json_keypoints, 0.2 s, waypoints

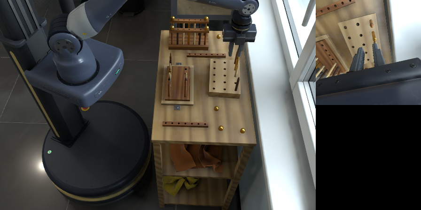R 568 320 133, 0 -1 -100, 91 41 -1, 22. Base. Camera 749 -577 992, -31 51 -80, 88 47 -4
{"arm": {"points": [568.2, 321.5, 252.8, 548.9, 311.9, 132.9, 586.9, 329.1, 132.7]}, "base": [0.0, 0.0, 0.000]}

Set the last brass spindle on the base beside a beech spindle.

{"arm": {"points": [579.3, 334.4, 249.7, 561.0, 325.4, 129.6, 598.8, 343.0, 129.8]}, "base": [0.2, -0.2, 0.000]}
